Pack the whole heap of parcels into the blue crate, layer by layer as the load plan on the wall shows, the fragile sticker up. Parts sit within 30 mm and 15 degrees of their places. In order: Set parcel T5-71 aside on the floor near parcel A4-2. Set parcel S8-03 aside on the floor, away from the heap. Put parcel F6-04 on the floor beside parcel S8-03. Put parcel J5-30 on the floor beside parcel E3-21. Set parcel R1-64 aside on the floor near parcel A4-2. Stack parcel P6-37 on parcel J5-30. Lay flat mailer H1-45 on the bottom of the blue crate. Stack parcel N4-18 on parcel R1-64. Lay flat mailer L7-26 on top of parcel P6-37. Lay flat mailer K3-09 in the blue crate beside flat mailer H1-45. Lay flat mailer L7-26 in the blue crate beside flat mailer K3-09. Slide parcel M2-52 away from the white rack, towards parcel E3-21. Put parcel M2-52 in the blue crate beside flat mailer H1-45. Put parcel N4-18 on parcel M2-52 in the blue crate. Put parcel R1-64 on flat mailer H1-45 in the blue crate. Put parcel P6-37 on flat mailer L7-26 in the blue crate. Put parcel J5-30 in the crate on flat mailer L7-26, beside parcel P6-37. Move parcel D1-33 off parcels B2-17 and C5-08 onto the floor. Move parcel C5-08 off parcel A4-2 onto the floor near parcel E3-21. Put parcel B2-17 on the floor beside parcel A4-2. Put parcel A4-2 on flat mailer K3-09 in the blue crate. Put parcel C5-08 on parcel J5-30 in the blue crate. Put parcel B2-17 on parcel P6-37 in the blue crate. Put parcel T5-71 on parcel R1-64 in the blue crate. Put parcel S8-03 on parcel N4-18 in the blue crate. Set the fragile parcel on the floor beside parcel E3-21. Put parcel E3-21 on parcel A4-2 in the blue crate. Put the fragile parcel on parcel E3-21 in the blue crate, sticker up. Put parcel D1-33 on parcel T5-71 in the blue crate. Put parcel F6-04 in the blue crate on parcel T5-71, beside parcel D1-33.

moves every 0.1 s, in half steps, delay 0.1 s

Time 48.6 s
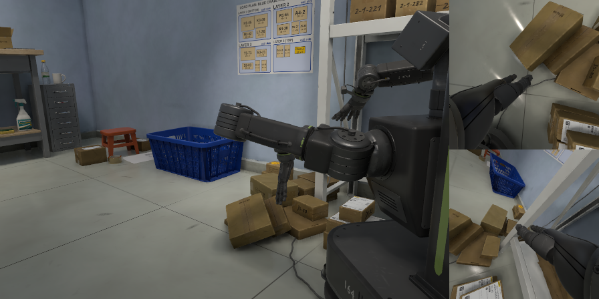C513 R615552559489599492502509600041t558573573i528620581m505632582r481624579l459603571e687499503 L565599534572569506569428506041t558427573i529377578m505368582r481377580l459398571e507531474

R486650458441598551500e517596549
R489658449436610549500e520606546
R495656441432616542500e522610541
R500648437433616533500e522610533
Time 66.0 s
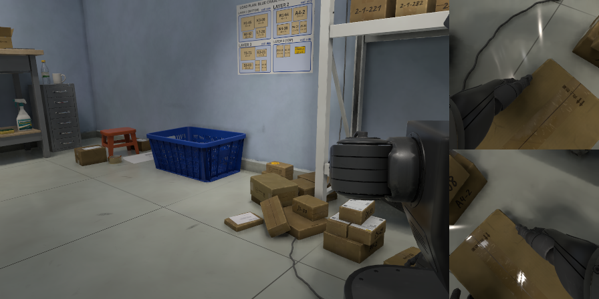C513 R667643482428562469545576548022t558574573i526604595m504612600r483605596l463589584e708562419 L649645470552572547571433524021t557426573i526396595m505388600r482395597l463411583e582560456

L506514506e499522492
Ri498492505l501495502 Lr501501500
Rm500494503
hold
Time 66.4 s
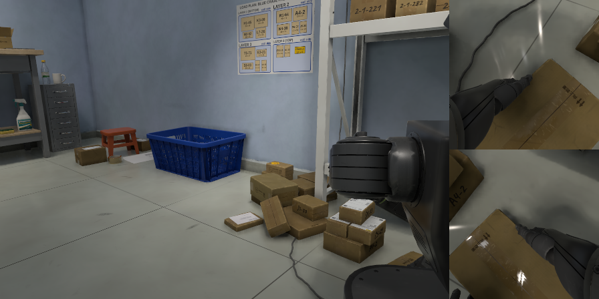C513 R667646481428562470545575548022t558574573i526605595m504612600r483605596l462589583e706564419 L649649470552572547571433524021t557426573i526396595m505388600r483395596l462411583e582564455

Li499513506
R487500494i500496503m500499500r500497502l501499500 Li499509504m500496498r500497498l502506503
Ri500496502r500497501l501500500 Li500508504r500496497l502505503
R491500497i500497502m500501500r500498501l500501500 L506496504i500507503m500496498r500495497l501504502
R493498498i500499500m500503498r500501499l500501500 L501496504501500497500i500503502m500497497r499495497l501501501
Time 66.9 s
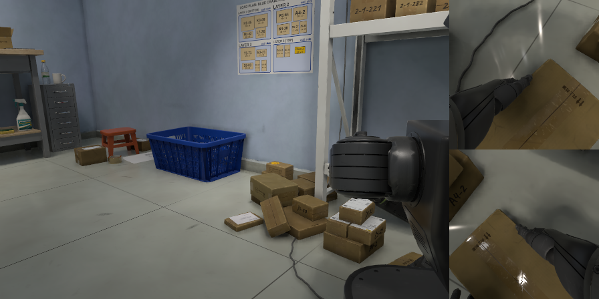C513 R667647481428562470545575548024t558574573i526606594m504613599r483607595l462590582e706564419 L649649470552571547570433524023t557426573i526395595m505385598r483393594l462411583e582564455

R496498499i500498502m500501499r500499501 L499496503m500498498r499498499
R498496501i501502498m500506495r499504497l499504497 L496496501i500499499m500496496r499496497l500497498
R501496502i500499500m500503498r500501499l499501499 L495496497i501500500m500498499r500499499l500499499
R503492501i501503497m500505496r499505496l498504497 L497492497i501497498m500497498r500497497l499497497
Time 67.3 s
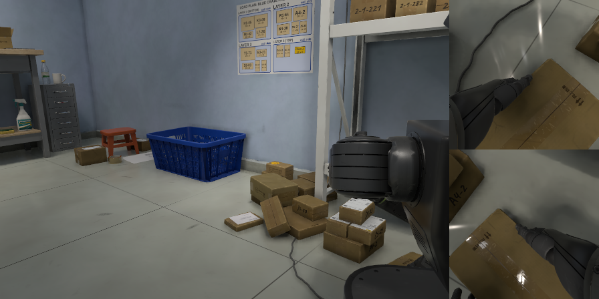C513 R666647481427561469544576547026t558574573i527608593m504616597r483609593l462593580e705565420 L649649470552571547570433524025t557426573i526394594m505381596r482388592l462409582e581564455

R503482501i501504497l499502498 L497484499i501496497l498496497
R503462501 L498462501i500494496l498496497
R500440500i500503498m500501500 L498440501i500495496
R500424500 L500424500l500499499
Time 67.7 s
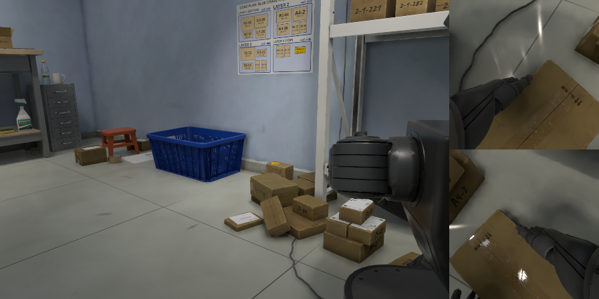C513 R667645482427561469544577547030t558574573i528612590m504621593r482614590l460596578e706564420 L649647470553571547570432523029t557426573i527390591m505379594r482385589l461405578e581563456

R500412500 L500414500
R500404500 L500406500
R499396498 L500396500e487434517
R499386498 L500386500e491412516
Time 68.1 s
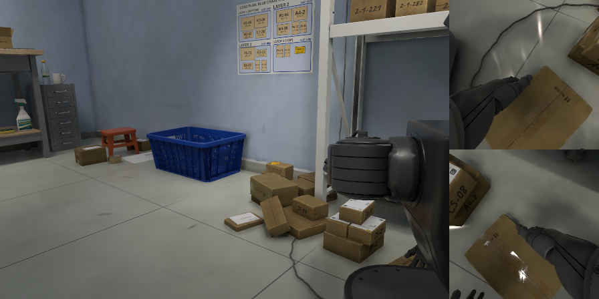C513 R667633482427561469544577547032t558574573i527614588m504622593r482614589l460596577e711556418 L649634470553571547570432523031t557426573i527387588m505379594r482385589l460404578e578556458

R499378498 L500378500e494398513
R498370501 L499372503502502499500
R494370502500502500500 L497374505501504497500e486388503
R487384506504510499500e513438494 L491392518505510496500e473412503
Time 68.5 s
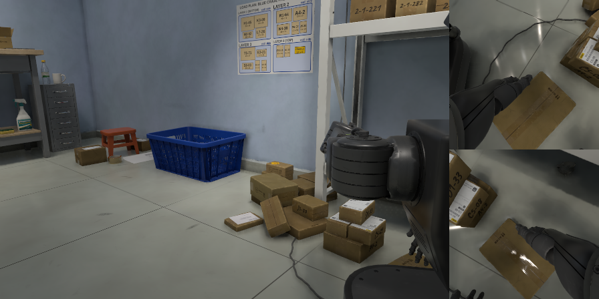C513 R667615482427561469544577547032t558574573i527614588m504622593r482614589l460596577e715547416 L649617470553570547570432523031t557426573i527387588m505379594r482385589l460404578e576542461

R479404511505520496500 L484418533508518493500e461432503
R466430518510528492500 L477448552511528490500
R455452524512536492500 L471472565515536487500
R448466526515538489500 L469486572518540485500e418508508
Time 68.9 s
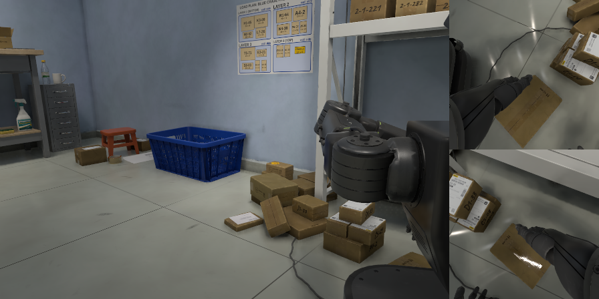C513 R664599484426563477549575545032t558574573i527614588m504622593r482614589l460596577e717538415 L647602474558567545569429516031t557426573i527387588m505379594r482385589l460404578e571530461

R442472528520540489500 L469492572520540485500
R440476529523540488500 L469496570524540483500
R439480531523538488500 L470496569526540483500
R435484532525536487500 L470494567528538482500
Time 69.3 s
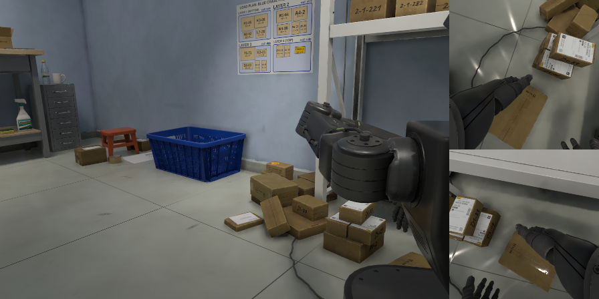C513 R656594489427569498562567540032t558574573i527614588m504622593r482614589l460596577e714532418 L643600485572558537564424494031t557426573i527387588m505379594r482385589l460404578e559531462

R434486535527536487500 L469494565530538482500
R432488536530534488500 L469494563532536481500
R432490536532532487500 L470492563532534481500
R432494537532530487500e428484543 L472492560532532481500
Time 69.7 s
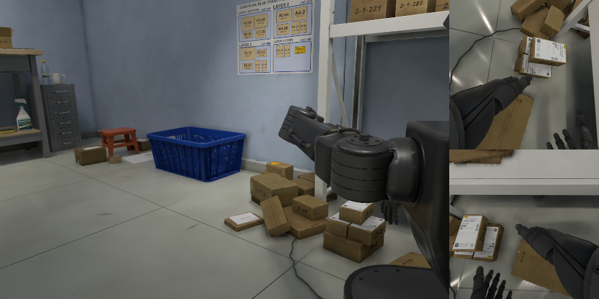C513 R647593495434572521574557535032t558574573i527614588m504622593r482614589l460596577e707528423 L639599495584545529553420470031t557426573i527387588m505379594r482385589l460404578e548533462

R437496538532528487500 L474492553532530481500
R448496532526524489500 L478496541527524485500
R461496523521518493500 L482496529520518489500
R475498515513510496500 L489496516
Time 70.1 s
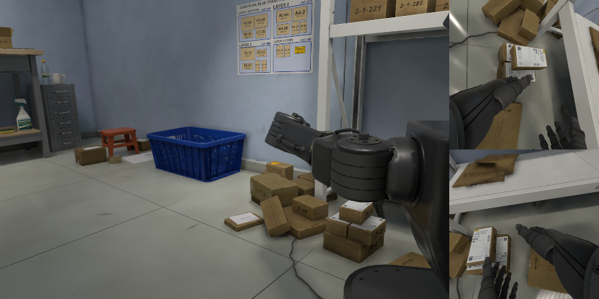C513 R637592501444572542583546532032t558574573i527614588m504622593r482614589l460596577e696526430 L636598504592532521538422450031t557426573i527387588m505379594r482385589l460404578e540537460

R487498506 L494498508
hold
L498498501502500499500
L500498500
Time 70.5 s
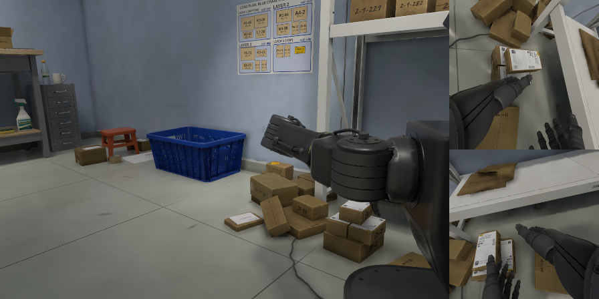C513 R634592503447570548585543531032t558574573i527614588m504622593r482614589l460596577e692526432 L634598506594529518534424445031t557426573i527387588m505379594r482385589l460404578e538538460

hold
hold
hold
B504504502
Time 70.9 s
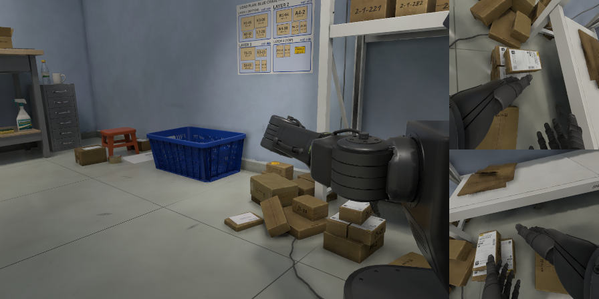C513 R634592503447570548585543531032t558574573i527614588m504622593r482614589l460596577e692526432 L634598506594529518534424444031t557426573i527387588m505379594r482385589l460404578e538538460

B511510506
B520517511
B528524515
B535530518
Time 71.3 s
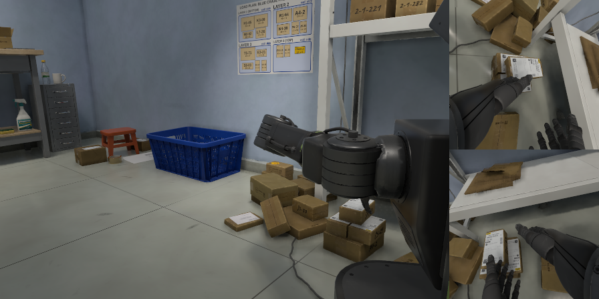C513 R628592510446570547584543533032t558574573i527614588m504622593r482614589l460596577e688526438 L628598513594529520535424445031t557426573i527387588m505379594r482385589l460404578e534538464

B541535521
B545540524
B549543527
B551546528
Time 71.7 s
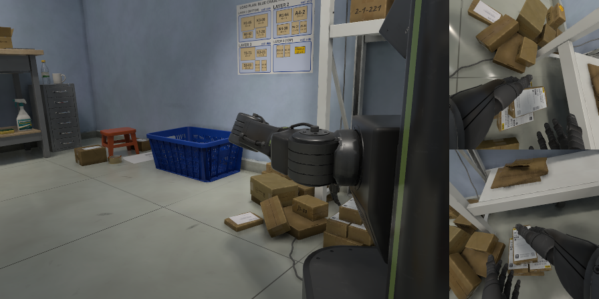C513 R607592532443570543582543538032t558574573i527614588m504622593r482614589l460596577e673526462 L607598534592529526539424447031t557426573i527387588m505379594r482385589l460404578e517538478

B553547529
B552547529
B551545528
B548542526
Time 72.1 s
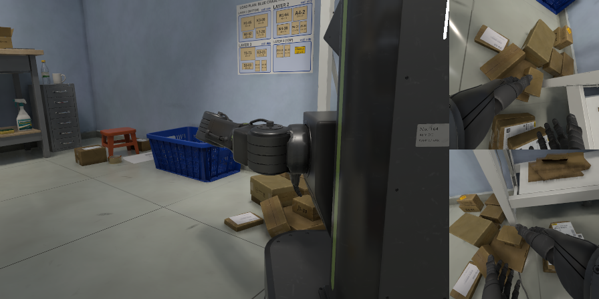C513 R577592557440570538579543545032t558574573i527614588m504622593r482614589l460596577e650526492 L577598559590529534543424451031t557426573i527387588m505379594r482385589l460404578e493538496

B544538523
B538534521
B532528517
B525522514
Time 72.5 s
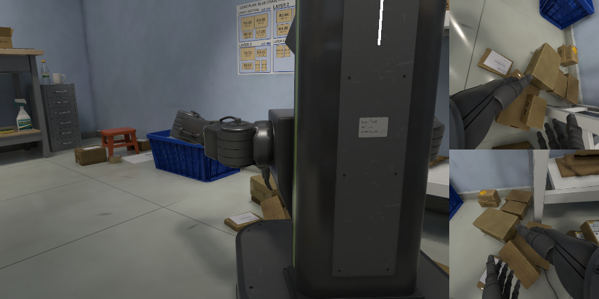C513 R553592575438570534575543550032t558574573i527614588m504622593r482614589l460596577e628526516 L552598577587529539546424454031t557426573i527387588m505379594r482385589l460404578e471538509

B517515509
B509508505
hold
hold
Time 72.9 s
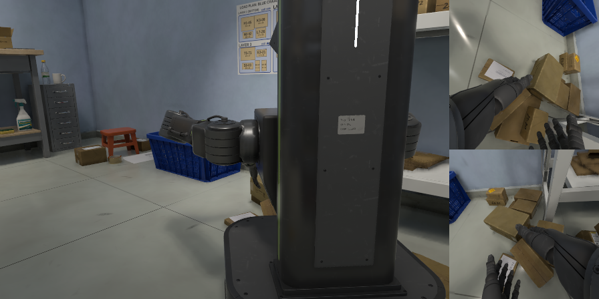C513 R544592581437570533574543551032t558574573i527614588m504622593r482614589l460596577e618526526 L543598583586529541547424455031t557426573i527387588m505379594r482385589l460404578e462538514

hold
hold
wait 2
R500512500 L500512500
R500532500 L500530500
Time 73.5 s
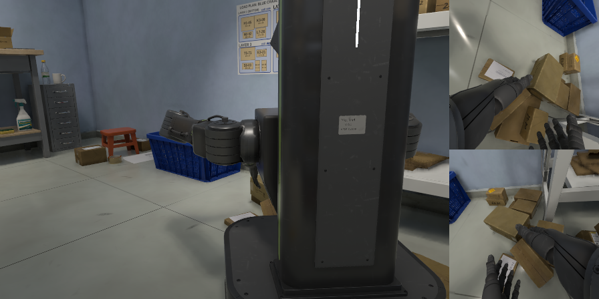C513 R544592581437570533574543551032t558574573i527614588m504622593r482614589l460596577e618526526 L544598583586529541547424455031t557426573i527387588m505379594r482385589l460404578e462538514

R500566500 L500564500
R498596501 L498594501
R498618501 L496618501
R498628501 L498628501e525592498
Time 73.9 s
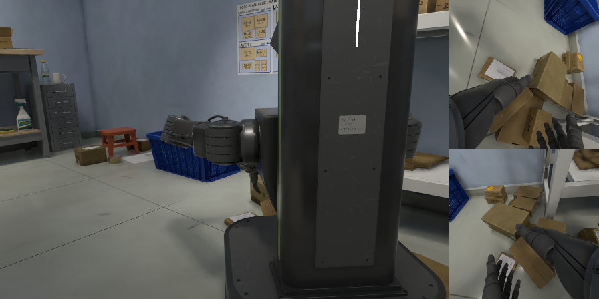C513 R544599581437570533574543551032t558574573i527614588m504622593r482614589l460596577e617531527 L543605584586529541547424455031t557426573i527387588m505379594r482385589l460404578e463544515

R500628500e479596501 L498630501e530592496
R504624501e484598495 L502624499e537588496
R509612503 L507612502e540586493
R515598506 L515600506e545584489
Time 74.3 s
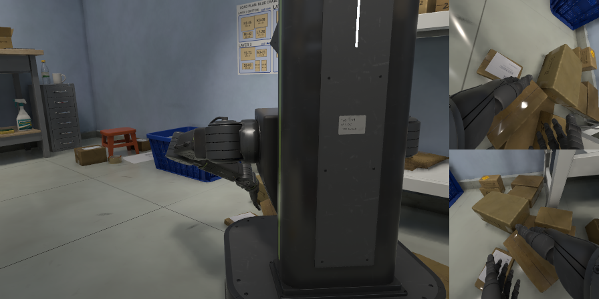C513 R544619582437570533574543551032t558574573i527614588m504622593r482614589l460596577e614545528 L543625584587529541547424455031t557426573i527387588m505379594r482385589l460404578e467558514

R522582508 L520584508e547574490
R524568509 L522568509e548564492
R522548508 L520548508e540546495
R515532506i500499501m500499501r501497503l501497503 L516530505i500503503m500501501r500503503l500501501e531530498
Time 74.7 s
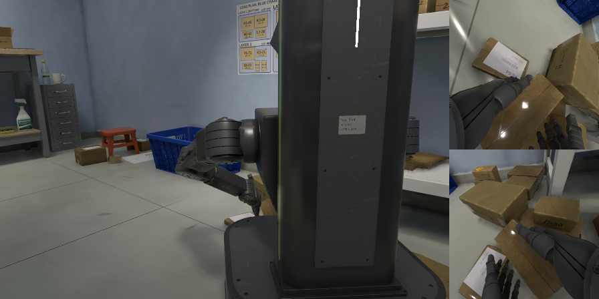C513 R546633583437570533574543551032t558574573i527614588m504622593r482614589l460596577e613554526 L546639585587529541547424455031t557426573i527387588m505379594r482385589l460404578e473570513

R506516504i500497502m500496503r501496503 L516512503i499504503m500503502r500505504l501503502e522516501
R499510503500502500500r501495504l501495504 L515502501i499505504
R494504502i500497502m500496502r501494504l501495503 L517494501i499505503m500503502r501505504l501503502
R494502500i499494504m500494504 L515492499i500505503m500506504r501505503l501505503
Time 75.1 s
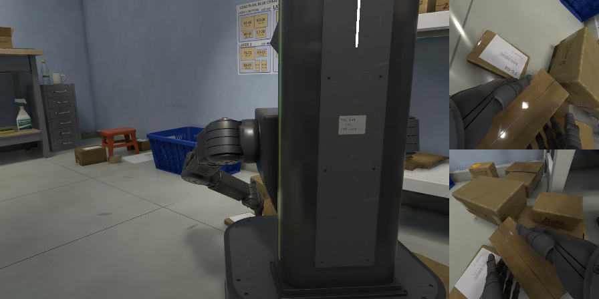C513 R548638584437570533574543551029t558574573i527611590m504618596r483610593l461593580e612557526 L548643586586529541547424455027t557426573i527390591m505381596r482389592l461406579e477573512

Ri500499501m501500500r500499500l500501499 L511492501i500502501m500501501r500501501l500501501
R496500499t498501499i500499501m500499501r500498502l500501500 Lt499499499i500504503m500502502r500502501l501503502
Rt497502499i500499501m500497502r500495503l501499501 L508494499t498499499i500506504m500503502r500503502l501504503
Rt497503499i499497502m500496503 Lt498498499r501505503
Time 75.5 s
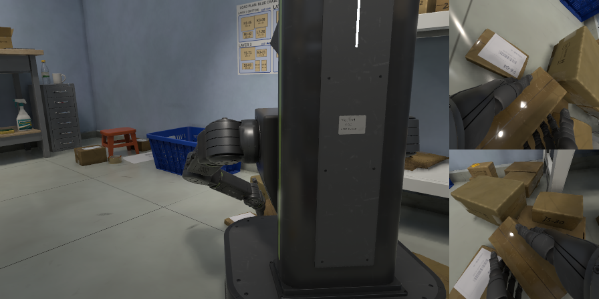C513 R547638584437570533575543551027t557574573i527609592m505617597r483610593l462591581e611558526 L550642586586529542547424455025t557426573i526392592m505384598r482392594l461407580e478573513

Rt496503499i499496503m500494504r501492505l501497502 Lt496497499m500503502
Rt496503499r501494504 Lt496497499m500505503r501505503l501504503
R493496498t498501499i499495503m500494504r501493505l501496502 L506492500t497498499
R488486496t498501499i500496502m500494504r501494504 L501482497t498499499m500503502r500504502l501503502
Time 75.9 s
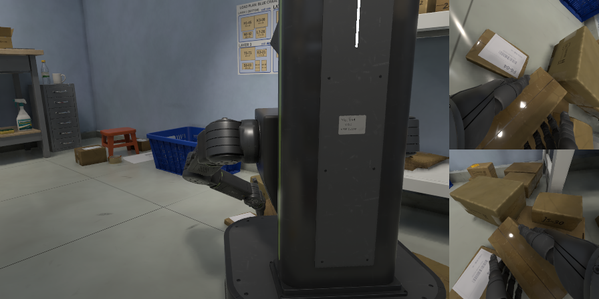C513 R548638584438571534575542550021t553577571i527607593m505615598r483608594l462589583e611558526 L550642586586530542548425455020t553423571i526393593m505387600r483393595l462408581e478573513

R480472492i500497502 L496466493t505504502i500502502m500500499r500501500
R478450491t506496502i500499501m500497502r500498501l500501499 L493444492503504495500i500503502m500500499l501503502
R482430491t506496502i499499501 L493422492502506493500m500501500r500501501l501504503
R494412496499496504500t505496502i499498501l499502499 L499406496503506489500i500505503l501505504
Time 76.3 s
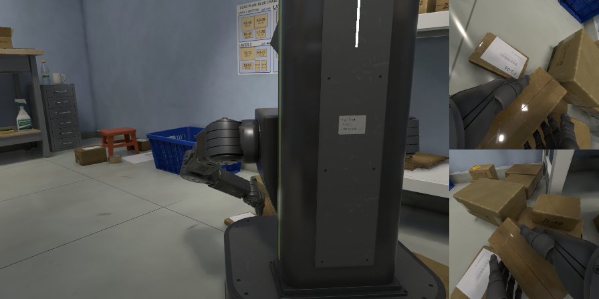C513 R547635583438571534576542550020t552577571i527606594m505614599r483607595l463588583e611556526 L548639585586530542548425455023t556425572i526392593m505387599r483393594l462408581e475571513

R506406498497492503500m500496503r500496502 L508398497499502485500i500506503l501506504
R511420496491484505500i499497502m500495503l500500501 L514412491494492487500i500506504m500502502r501503502
R513442487485476505500i499496502m500494503r500495503 L517434482489482491500r501503502l502506503e487468506
R511464477479466507500m500493504 L518456471482472496500i500506504e497482505
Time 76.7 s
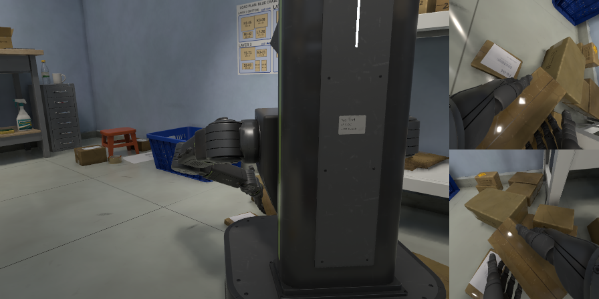C513 R547622583437571532574543552025t557574573i526607593m505615598r483608594l462590582e616547527 L548626585587526541544422456023t557426573i526393593m505387599r483393595l461410582e469564513

R511476471476458510500r501494504l500499501 L520472464478464499500e509492508
R509484465474454511500m500493504l500499500 L522480459475458502500i500506503l502505503
R509488465474452511500i499496503 L522484459476456504500
R507492464475452513500m500493504r501494504 L522484459477454506500r501503502
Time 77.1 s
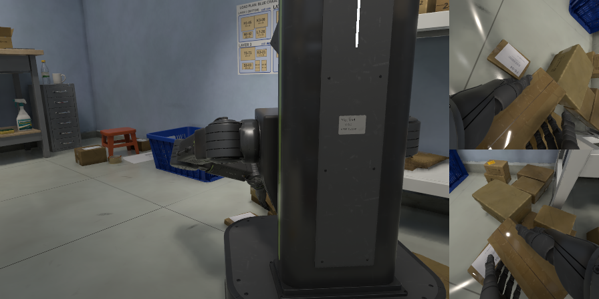C513 R550617579432572511563551559024t558574573i526606594m505614599r483607595l462589583e624542526 L549621580579531553550418473022t557426573i526395594m505388600r483394595l462410582e469562514

R507494464475452513500i499496503m500493505 L521486461479454505500
R507494464475450515500i499495503m500492505 L521488461481454506500l502505503
R507496464475450515500r500493504 L521490463481454506500e554494522
R505498465477450514500 L521490463482452508500l502506504e563476530
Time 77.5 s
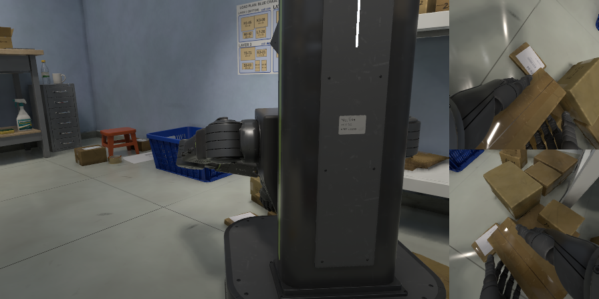C513 R552616573429569485545561565024t558574573i526606594m505614599r483607595l462589583e629542525 L551621574563542566558419496022t557426573i526395594m505388600r483394596l462410582e473562516

R505498465478450516500 L522490465484452508500i500506504e568456534
R502500463480450515500m500491505r500493504 L520490466484450510500m500502501e572450533
R502500463480448515500 L519492468486450509500e582446531
R502500461480448517500 L517492469487450511500i500507504e585448526
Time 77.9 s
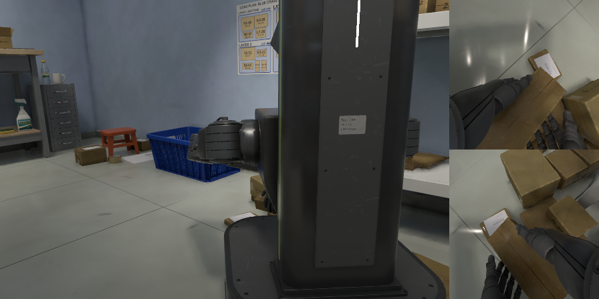C513 R554616568432562460525570567023t558574573i526605595m505613599r483607595l462589583e632546523 L553620568543552574560423520022t557426573i526394594m505388600r483394596l462411583e483557520

R502502461480448517500r501492504 L515494470487450513500l502506503e587448521
R499502460482448516500m500491505 L513494470489450512500e585452516
R499502460482448516500 L514496472492450513500i500508504e588450511
R499502460483450518500m499490505 L510496473492450513500r500502501e589454506
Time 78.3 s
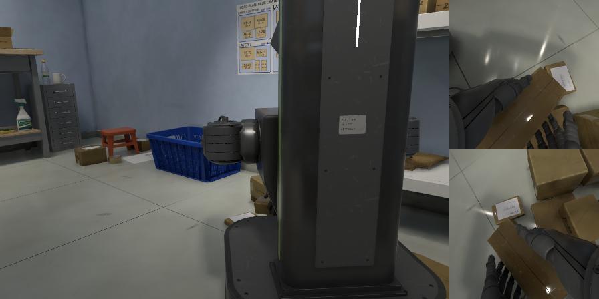C513 R555616563442554439502576565023t558574573i526605595m505613600r483606595l462589583e631552523 L554620562519561577557430542022t557426573i526394594m505388600r483395596l462411583e495550524

R498502463485452518500 L509496476494452513500l502505503e585454501
R497502467488460515500r500492504 L507496483495460510500e569466498
R497502472489470510500 L505496490499470509500m500501500e556474496
R497502478492482507500 Le535486497
